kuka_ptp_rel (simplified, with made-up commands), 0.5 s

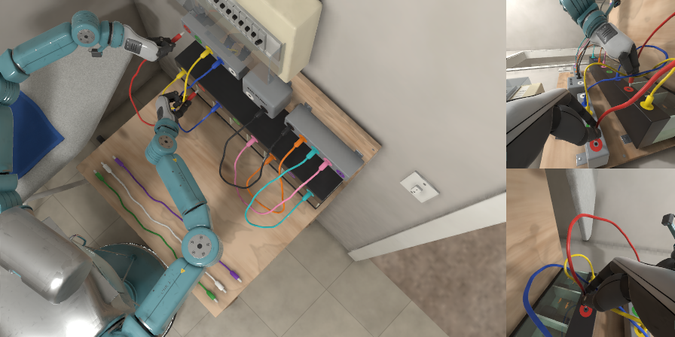R joints 106 -2 -93 74 41 -42 1, 656 159 130, 79 -4 -61, 11 99 8, 0, tips 15 40 125, 17 57 126, 6 44 68. L joints 125 50 -97 73 128 -43 -89, 715 260 268, 78 -3 -62, -5 99 -10, 0, tips 14 -38 125, 16 -55 126, 7 -44 68. Torso joints 195. Base. Camera 420 -357 1486, 17 17 -97, 71 -70 0

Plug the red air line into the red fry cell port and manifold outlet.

R: PTP_REL {A1 0.01, A2 -0.73, A3 -0.12, A4 -3.68, A5 2.29, A6 2.24, A7 -2.91}
R: GRIP(0.2)
L: PTP_REL {A1 -1.70, A2 -2.59, A3 1.64, A4 -5.26, A5 1.15, A6 -1.63, A7 -2.84}
